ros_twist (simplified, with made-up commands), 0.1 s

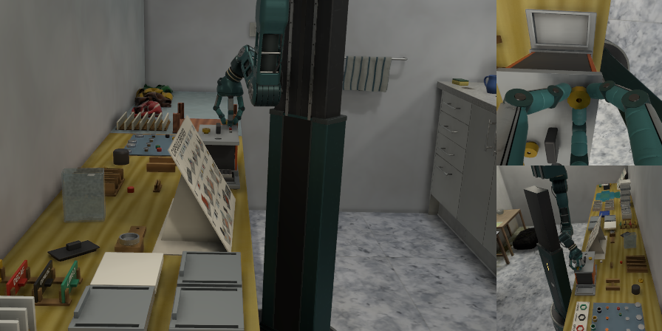R -83 -311 179, 0 1 -100, -29 96 1, 22, tips 0 -20 151, 17 10 152, -16 9 152. Base. Camera 1470 1143 620, -72 -63 -27, -66 75 3

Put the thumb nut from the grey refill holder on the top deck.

twist: {linear: {x: 0.006, y: -0.010, z: 0.000}, angular: {x: -0.06, y: 0.01, z: -0.41}}
gripper: {position: 0.008}
thumb: {thumb_x: 0.000, thumb_y: -0.061, thumb_z: 0.030}
index: {index_x: 0.080, index_y: 0.050, index_z: 0.040}
middle: {middle_x: -0.080, middle_y: 0.040, middle_z: 0.040}
cmd_vel: {linear: {x: 0.000, y: 0.000}, angular: {z: 0.00}}
